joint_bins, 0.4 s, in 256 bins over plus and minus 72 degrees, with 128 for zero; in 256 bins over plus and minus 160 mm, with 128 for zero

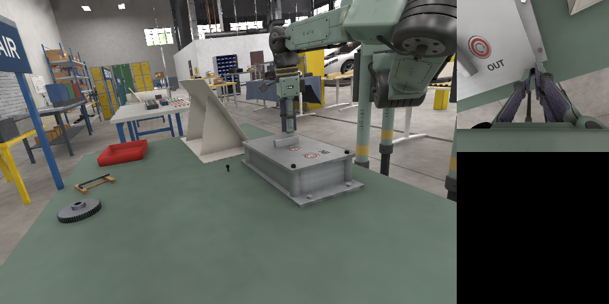R joints -29 111 67 133 59 91 -66, 444 -217 954, 0 0 -100, -68 -73 0, 8. Torso joints 614. Base. Camera 1068 248 1139, -60 -74 -30, -75 65 -12

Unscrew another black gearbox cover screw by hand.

130 128 128 127 128 129 36 0 128 128 128 128
